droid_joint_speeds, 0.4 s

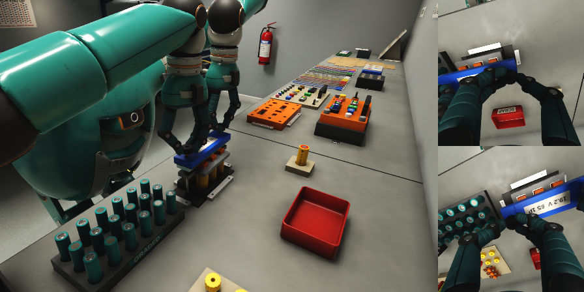R joints 121 53 -58 115 -70 104 -158, 394 -61 134, 0 1 -100, 31 95 0, 13, tips 0 -15 144, 12 15 146, -12 14 145. L joints 154 62 -100 118 -56 78 154, 392 79 133, 0 0 -100, 27 96 0, 14, tips 0 16 145, 12 -14 146, -12 -15 146. Torso joints 371. Base. Camera 680 -427 383, -44 76 -47, 86 52 4

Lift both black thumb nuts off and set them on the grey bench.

[0.02, 0.00, 0.01, -0.02, 0.02, 0.01, 0.01, 1.00, 0.000, 0.000, 0.000, 0.000, 0.000, 0.000, 0.000, 0.000, 0.000, 0.01, 0.01, 0.01, -0.02, 0.01, 0.02, -0.01, 1.00, 0.000, 0.000, 0.000, 0.000, 0.000, 0.000, 0.000, 0.000, 0.000, 0.000, 0.000, 0.000, 0.000]
